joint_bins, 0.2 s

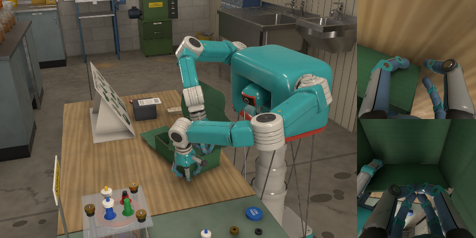R joints 113 9 -102 71 -49 54 101, 408 139 91, -11 27 -96, -83 50 24, 6, tips 0 -10 123, 8 0 122, 0 10 123, -10 0 123. L joints 79 45 -77 82 -78 78 121, 494 161 25, -17 -19 -97, 29 93 -24, 37, tips 0 25 123, 26 0 123, 0 -25 123, -25 0 123. Torso joints 375. Base. Camera 911 1197 777, -32 -85 -43, -93 37 -3

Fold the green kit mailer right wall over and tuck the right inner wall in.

128 128 128 128 128 128 128 11 128 128 128 129 128 129 128 128 128 129 128 129 128 128 128 128 128 128 128 79 128 128 128 127 128 128 128 128 128 129 128 127 128 128 128 128
